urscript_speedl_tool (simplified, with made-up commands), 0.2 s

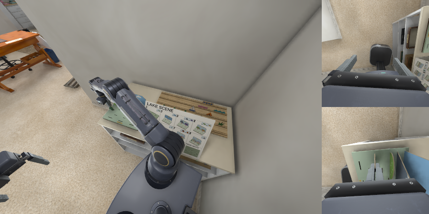R -414 674 549, 0 100 0, 34 0 94, 2. L -458 436 34, 0 100 0, 53 0 85, 110. Base. Head -58 52. Camera 1589, 0 79 62, 100 0 0

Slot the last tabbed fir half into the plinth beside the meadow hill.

right: speedl(in_tool([-0.006, 0.001, 0.006, 0.00, 0.00, 0.00]), a=5)
right: rq_move(254)
left: speedl(in_tool([0.000, 0.000, 0.000, 0.00, 0.00, 0.00]), a=5)
left: rq_move(0)
set_base([0.000, 0.000, 0.00])
set_head([0.00, 0.00])
